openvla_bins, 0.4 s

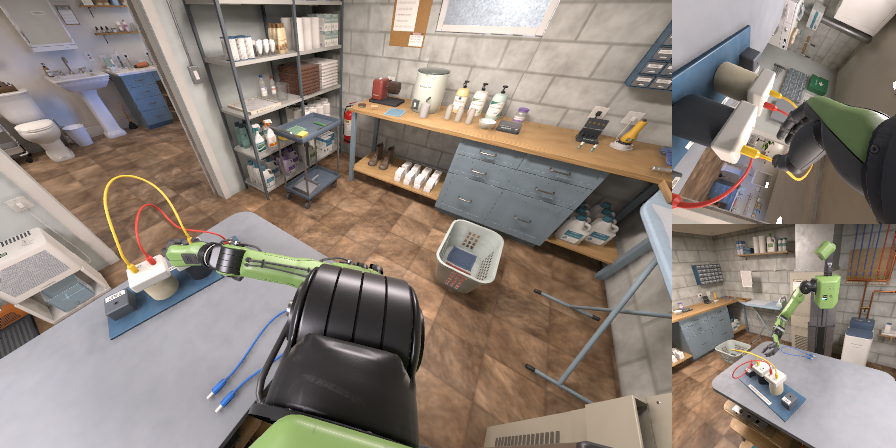R -445 57 664, -52 -40 75, -85 30 -43, 25, tips 15 27 124, 24 66 125, 6 67 125, -10 40 66. Base. Head -77 44. Camera 696, 0 -72 -69

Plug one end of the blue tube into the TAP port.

163 179 96 39 153 148 67 128 128 128 128 128 128 128 128 128 128 128 128 128 128 128 128 128
